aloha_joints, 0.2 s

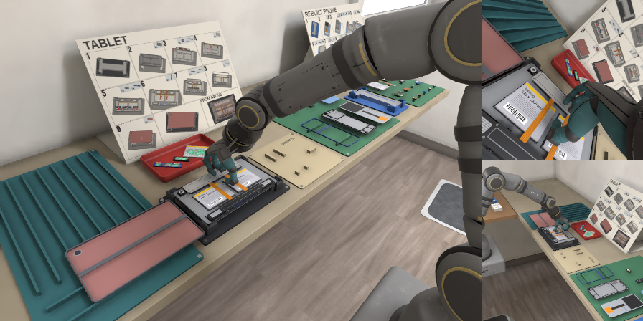R joints 25 22 27 108 -22 23 16, 528 0 879, -13 0 -99, 99 0 -13, 21, tips 13 15 90, 14 62 92, 5 36 62. Torso joints 492. Base. Camera 123 352 1303, 58 -59 -57, -69 -72 4
[0.437, 0.392, 0.463, 1.889, -0.385, 0.399, 0.271, 0.26, 0.013, 0.015, 0.090, 0.014, 0.062, 0.092, 0.005, 0.036, 0.062, 0.492, 0.000, 0.000, 0.000]

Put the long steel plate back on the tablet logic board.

[0.459, 0.376, 0.487, 1.876, -0.357, 0.442, 0.242, 0.28, 0.013, 0.015, 0.090, 0.013, 0.065, 0.094, 0.006, 0.036, 0.062, 0.492, 0.000, 0.000, 0.000]
